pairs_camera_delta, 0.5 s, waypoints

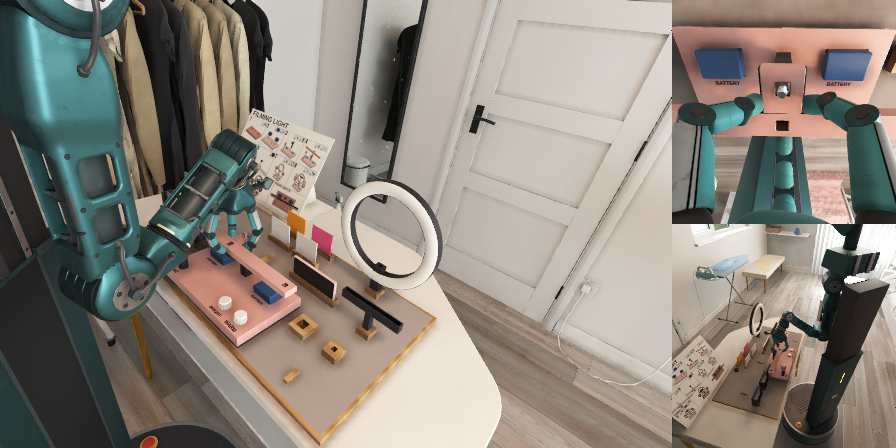R -225 40 767, -12 85 51, 32 52 -80, 39, tips 0 -29 152, 22 13 152, -25 14 152. Base. Camera 595, 11 -85 -51

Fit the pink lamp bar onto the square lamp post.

position x=+0 y=+1 z=+1 rotation rx=+0.0 ry=-0.1 rz=+0.2 grip=+8 thumb thumb_x=+0 thumb_y=-5 thumb_z=+0 index index_x=+4 index_y=+2 index_z=+1 middle middle_x=-4 middle_y=+2 middle_z=+0
